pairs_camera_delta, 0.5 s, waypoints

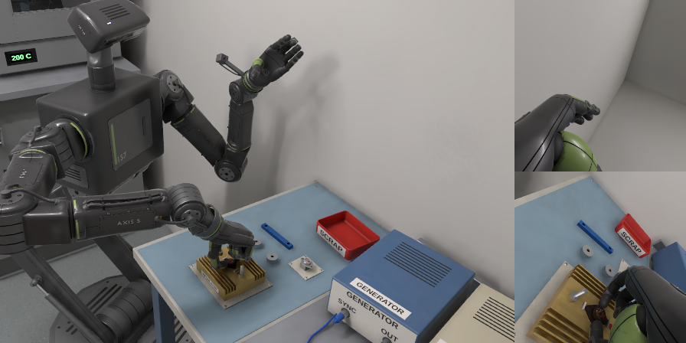R -55 203 1044, 0 89 45, 81 -27 53, 10, tips 18 29 109, 18 63 110, 6 45 63, -10 43 56, -22 42 51. L 34 -267 1136, 5 22 -97, -71 70 12, 96, tips 15 12 123, 21 -106 124, 4 -106 125, -13 -107 122, -28 -104 102. Base. Camera 756, 5 -85 -52

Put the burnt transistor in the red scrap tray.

R: position x=+1 y=-9 z=-6 rotation rx=+0.0 ry=+0.2 rz=-0.3 grip=-10 thumb thumb_x=+2 thumb_y=+24 thumb_z=-18 index index_x=+6 index_y=-28 index_z=-22 middle middle_x=+0 middle_y=+0 middle_z=+0 ring ring_x=+0 ring_y=+0 ring_z=+0 little little_x=+0 little_y=+0 little_z=+0 | L: position x=-1 y=+0 z=+0 thumb thumb_x=+0 thumb_y=+0 thumb_z=+0 index index_x=+0 index_y=+0 index_z=+0 middle middle_x=+0 middle_y=+0 middle_z=+0 ring ring_x=+0 ring_y=+0 ring_z=+0 | base forward=+0 left=+0 turn_left=+0.0
